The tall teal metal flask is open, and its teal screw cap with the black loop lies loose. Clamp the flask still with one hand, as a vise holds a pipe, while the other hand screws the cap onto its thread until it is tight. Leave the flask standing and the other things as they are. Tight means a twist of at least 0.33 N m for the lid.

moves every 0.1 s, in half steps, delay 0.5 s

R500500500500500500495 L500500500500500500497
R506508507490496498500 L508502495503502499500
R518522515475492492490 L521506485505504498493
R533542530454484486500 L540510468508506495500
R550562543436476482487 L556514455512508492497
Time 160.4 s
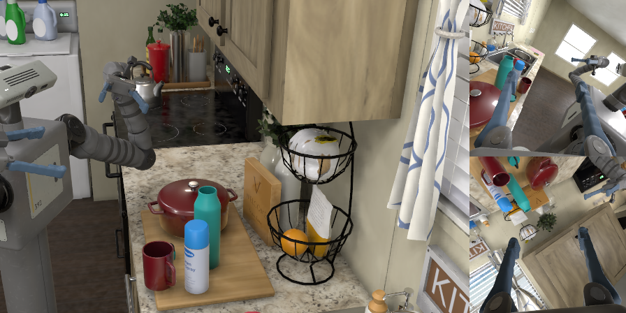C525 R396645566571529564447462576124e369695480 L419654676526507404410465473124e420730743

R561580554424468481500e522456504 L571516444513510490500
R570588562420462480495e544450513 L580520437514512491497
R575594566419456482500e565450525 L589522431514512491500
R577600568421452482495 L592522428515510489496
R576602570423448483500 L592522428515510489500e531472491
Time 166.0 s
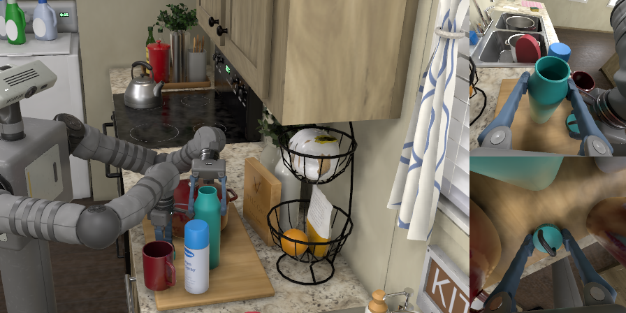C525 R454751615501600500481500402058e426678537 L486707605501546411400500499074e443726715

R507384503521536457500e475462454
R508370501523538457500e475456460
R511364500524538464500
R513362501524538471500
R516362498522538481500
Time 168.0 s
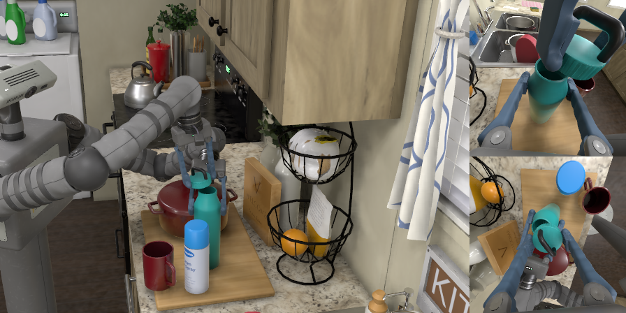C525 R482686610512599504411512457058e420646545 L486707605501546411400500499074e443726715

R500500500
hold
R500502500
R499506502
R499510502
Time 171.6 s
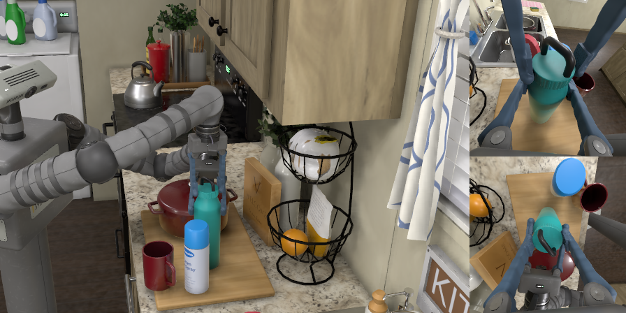C525 R486693609500600499406500466058e424647558 L486707605501546411400500499074e443726715

R500502500501624498500
R500502500501640498500
R500502500501648498500e508522495
R500502500501650496500e510526495
R500504500499652497500
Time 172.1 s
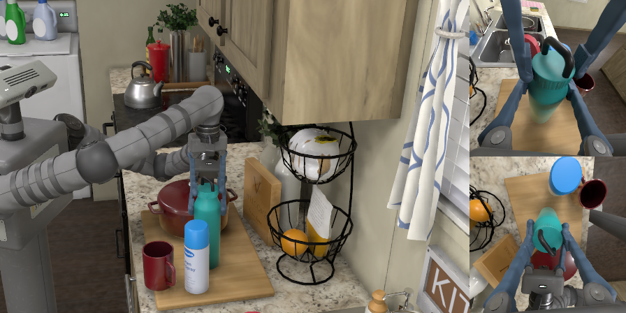C525 R486693609500600499402500478058e424648558 L486707605501546411400501500074e443726715

R500504500499652497500
R499504502499652497500
R499504502499650497500
R497504501497650497500
R497504501497650497500
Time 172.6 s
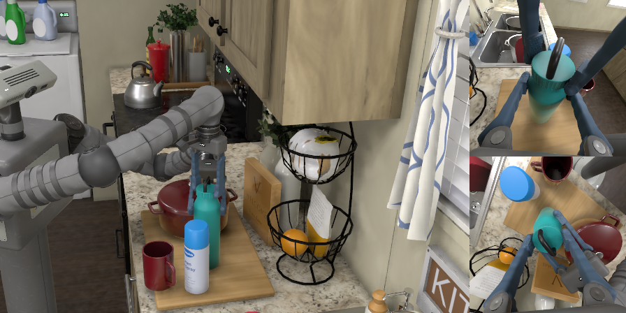C525 R486693609500600499424500565058e425651558 L486707605501546411400501500074e443727715

R497504501498652499500e501504503
R497504501498652499500e500498504
R497504503498652499500e500498506
R497504503498650499500e500500504
R499504504500650500500e500502504
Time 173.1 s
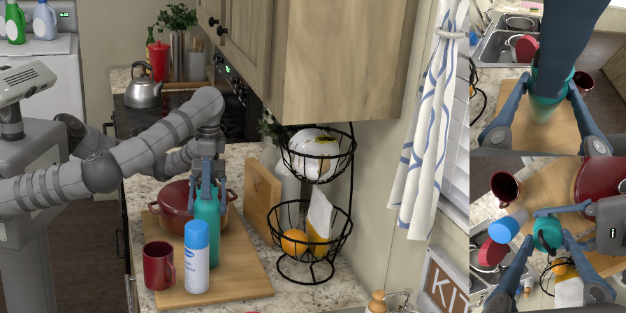C525 R486693609500600499518500598058e426654557 L486707605501546411400501500074e443727715

R499504504500650500500e500500504
R499504504500650500500e501502503
R499504504500642500500e500500500
R499504504501630498500
R499504502501610498500
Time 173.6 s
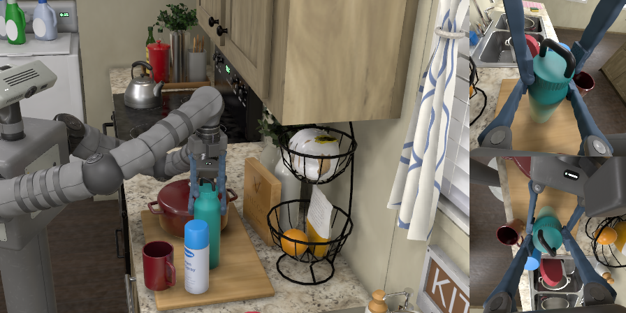C525 R486693609501600499594500533058e426655557 L486707605501546411400501500074e443727715

R499504502501592498500
R501504503503574499500
R501504503502560501500
R501504503500544500500
R501504503500532500500
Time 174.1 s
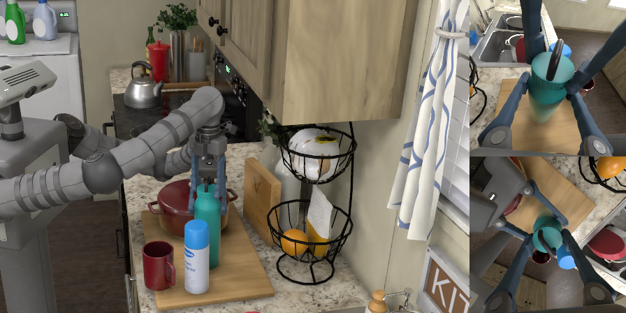C525 R486694609500600498579499438058e426655558 L486707605501546411400500499074e443727715

R502504501500520500500
hold
hold
hold
hold
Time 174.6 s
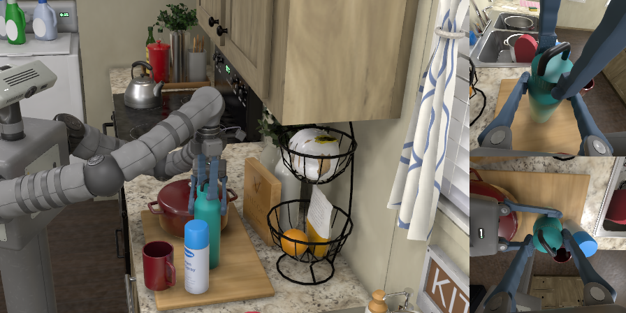C525 R486694609500600499540499408058e427656558 L486707605499546411400500501074e443726715

R500500500500500500500
hold
hold
hold
R500500500500500500500
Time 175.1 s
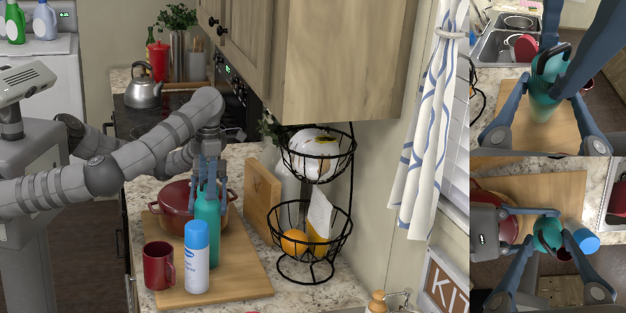C525 R486694609500600499533499406058e427656558 L486707605499546411400500501074e443726715

hold
hold
hold
R500500500500502500529 L501500498500498500522
hold
hold
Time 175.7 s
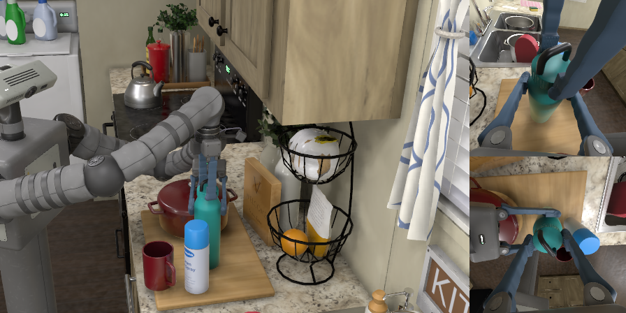C525 R486694609500600499534499406058e427656558 L486707605500546411400500500074e443726715

hold
hold
hold
R498498499501500498500 L499500504
R486488497504504491500 L499494513
R469474490507504481500 L499488525
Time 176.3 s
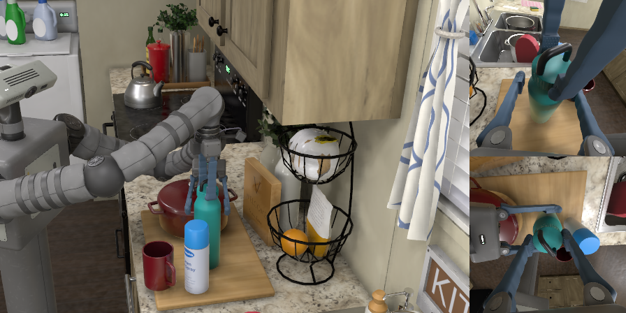C525 R486694609500600499533499406063e427657558 L486707605501546411400500500096e443726715

R446456483510504469500 L499478540
R428440476511502459500 L500470556
R409432469513500456500e475532383 L502466567504496500500
R400430465514500454500e477548399 L502462574508490501500
R402436466515500455500e484558421 L499458575512482502500
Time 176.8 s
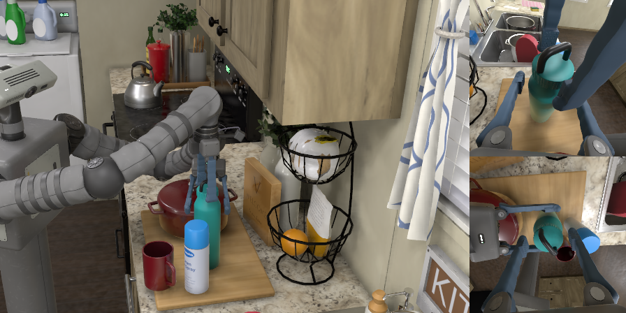C525 R485693609502600500532499405087e427657556 L486707606501546411400500499096e443726715

R412444472515500455500e488556442 L497452574514478503500
R431458478513500462500e490544460 L495446569516474502500
R451468483509500471500e493528474 L491442561518474503500
R472482489 L491444552518472503500
L489448545516474502500
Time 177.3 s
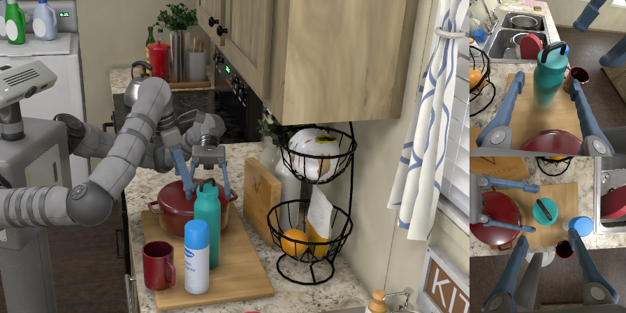C525 R469681604531595508531498405087e423662535 L486700618504548413400500496096e442722723

L491460535514478503500
L492470525510482502500
L497484514
hold
L499498502502498501500
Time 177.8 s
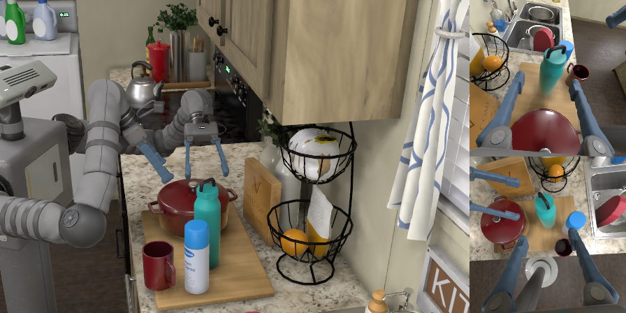C525 R457673600552584514530498405087e421671526 L485690630518558421402500478096e441711732

hold
hold
hold
hold
hold
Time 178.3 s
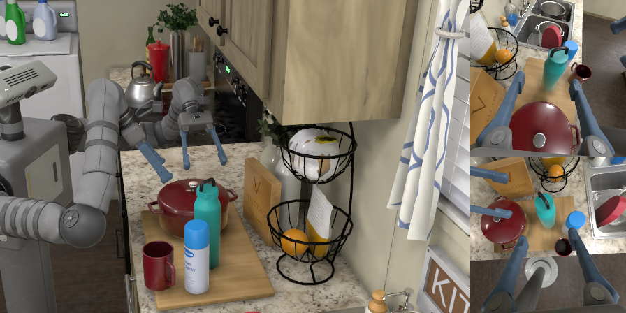C525 R457673600551585514530498405087e421671526 L484685635525562426405501469096e442704735

R499500502
hold
hold
hold
hold
hold
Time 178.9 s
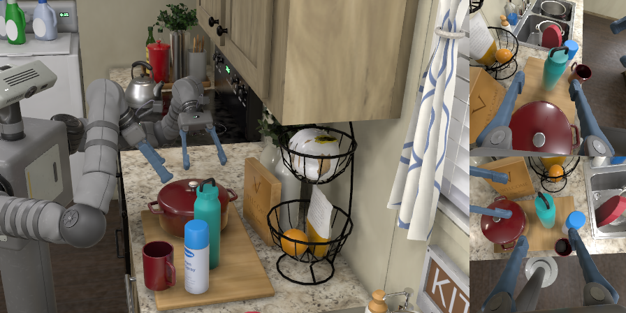C525 R457673600551585514530498405087e421671526 L484685635525563426405501468096e442703735

hold
hold
hold
hold
hold
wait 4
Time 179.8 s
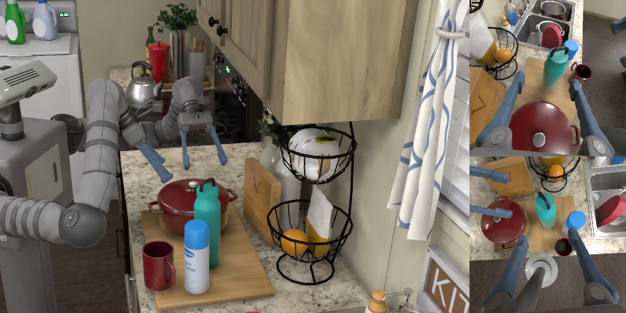C525 R457673600551585514530498405087e421671526 L484685635525563426405501468096e442703735

hold
hold
hold
hold
hold
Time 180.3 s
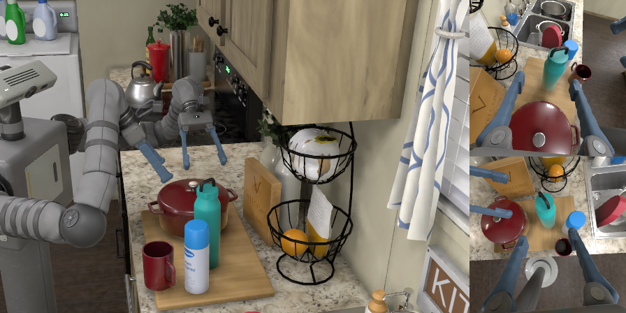C525 R457673600551585514530498405087e421671526 L484685635525563426405501468096e442703735

hold
hold
hold
hold
hold
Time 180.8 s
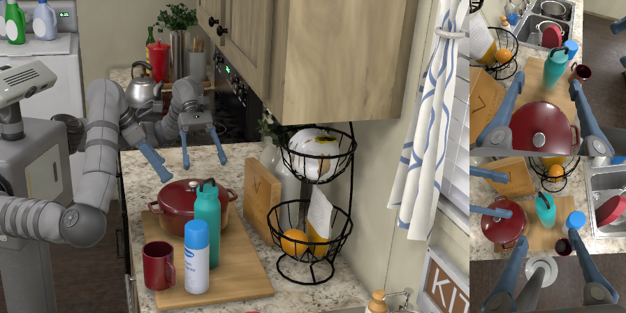C525 R457673600551585514530498405087e421671526 L484685635525563426405501468096e442703735

done
